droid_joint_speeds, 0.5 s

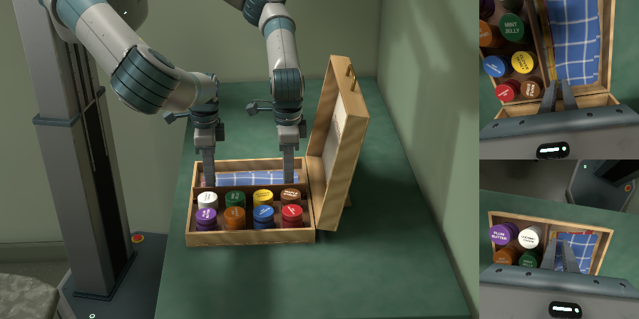R joints 78 48 -124 131 -127 66 -99, 376 -241 864, 0 0 -100, -23 97 0, 15. L joints 68 -13 -97 59 73 -77 88, 569 -198 864, 0 0 -100, -22 97 0, 15. Torso joints 848. Base. Camera 811 -1515 1751, -23 82 -52, 97 24 -5

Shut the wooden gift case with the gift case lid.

[0.16, 0.10, 0.09, 0.08, 0.30, 0.05, 0.06, 0.86, 0.08, 0.30, -0.02, 0.55, 0.00, -0.07, 0.24, 0.82, -0.001, 0.000, 0.000, 0.000]
